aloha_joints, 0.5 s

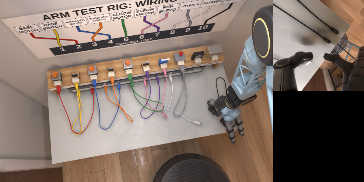R joints 0 58 -16 128 -104 -15 -106, 447 -110 59, -15 5 -99, -93 -34 13, 30, tips 0 -28 158, 30 125 157, 0 25 160, -30 125 156. Torso joints 765. Base. Camera 362 338 1157, 28 -8 -96, -27 -96 0
[0.001, 1.019, -0.285, 2.236, -1.820, -0.269, -1.852, 0.20, 0.000, -0.028, 0.158, 0.030, 0.125, 0.157, 0.000, 0.025, 0.160, -0.030, 0.125, 0.156, 0.765, 0.000, 0.000, 0.000]

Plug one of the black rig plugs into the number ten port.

[0.065, 1.056, -0.293, 2.187, -2.030, -0.217, -2.188, 0.20, 0.000, -0.028, 0.158, 0.030, 0.125, 0.157, 0.000, 0.025, 0.160, -0.030, 0.125, 0.156, 0.765, 0.000, 0.000, 0.000]
